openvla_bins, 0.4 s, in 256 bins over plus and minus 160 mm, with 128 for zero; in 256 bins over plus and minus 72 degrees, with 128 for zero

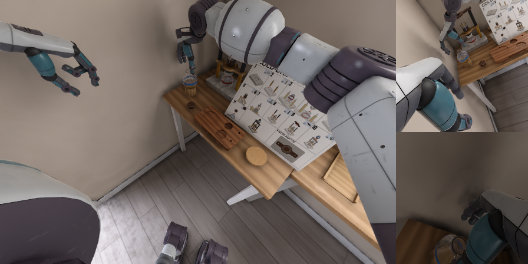R -57 -343 674, -1 56 83, -49 -73 48, 95, tips 21 0 153, 30 115 155, 6 116 154. L -355 -145 410, 0 55 84, -66 63 -41, 22, tips 21 -29 154, 22 -87 155, 9 -55 93. Base. Camera 555, 0 -55 -83

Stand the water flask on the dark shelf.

134 137 147 128 128 128 159 128 139 128 128 119 128 128 118 128 128 128 128 128 128 128 46 128 128 128 128 128 128 128 128 128 128 128 128
